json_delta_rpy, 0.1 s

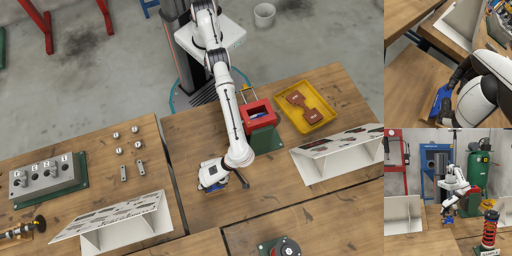R 682 -509 90, 0 -1 -100, -45 -89 0, 7, tips 25 44 154, 26 84 156, 9 61 102, -14 57 91, -30 56 82. Camera 1025 -675 1440, -42 18 -89, 63 76 -14

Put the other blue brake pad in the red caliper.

{"arm": {"position": {"x": -0.1, "y": 0.3, "z": 0.4}, "grip": 0.00, "thumb": {"thumb_x": 0.5, "thumb_y": 1.1, "thumb_z": 0.1}, "middle": {"middle_x": 0.0, "middle_y": 0.1, "middle_z": -2.1}, "ring": {"ring_x": 0.0, "ring_y": -0.1, "ring_z": -1.6}, "little": {"little_x": 0.0, "little_y": 0.6, "little_z": -1.5}}}
